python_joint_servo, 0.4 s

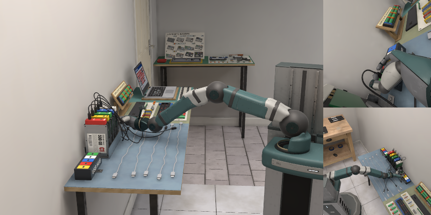R joints 84 66 62 -33 100, 188 -855 76, 68 -73 4, -71 -67 -19, 7, tips 18 31 107, 18 63 108, 7 44 74. Torso joints 494. Base. Camera 1588 312 681, -81 -50 -29, -52 85 -2
arm.servo_j([1.458, 1.149, 1.074, -0.567, 1.749])
arm.gripper.move(0.007)
arm.move_thumb(0.018, 0.031, 0.107)
arm.move_index(0.018, 0.063, 0.108)
arm.move_middle(0.007, 0.044, 0.074)
torso.move(0.494)
base.move(0.000, 0.000, 0.000)

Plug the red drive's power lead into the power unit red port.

arm.servo_j([1.481, 1.049, 1.255, -0.646, 1.749])
arm.move_thumb(0.018, 0.032, 0.107)
arm.move_middle(0.006, 0.044, 0.075)
